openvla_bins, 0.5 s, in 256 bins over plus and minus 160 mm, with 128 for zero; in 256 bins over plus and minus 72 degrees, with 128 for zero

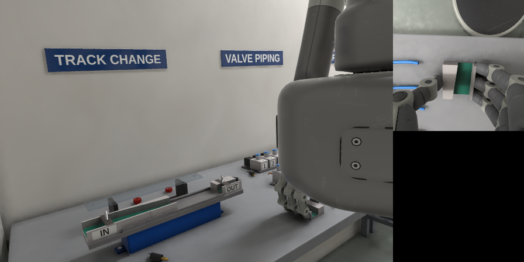R 294 193 717, 7 98 17, -84 15 -52, 51, tips 0 -38 175, 30 36 178, 0 36 178, -30 36 178. Base. Camera 361, -7 -98 -17

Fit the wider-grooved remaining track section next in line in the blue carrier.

102 79 118 127 114 126 58 128 129 128 128 126 128 128 126 128 128 126 128 128 128 128
